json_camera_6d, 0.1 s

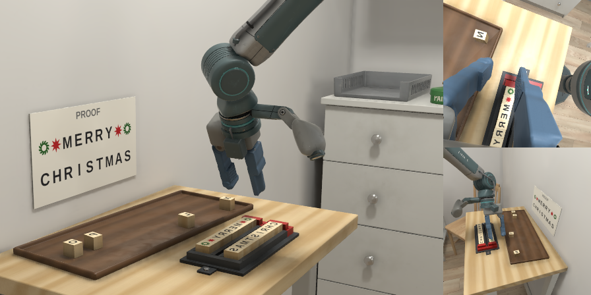R 63 70 1211, 22 78 59, 88 11 -47, 42. Camera 394, 1 -98 -20
{"arm": {"position": [0.063, 0.070, 1.211], "rotation": [0.429, -0.615, 0.662, 0.877, 0.109, -0.467], "gripper": 0.042}}

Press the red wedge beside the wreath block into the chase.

{"arm": {"position": [0.083, 0.042, 1.227], "rotation": [0.463, -0.456, 0.760, 0.877, 0.112, -0.467], "gripper": 0.041}}
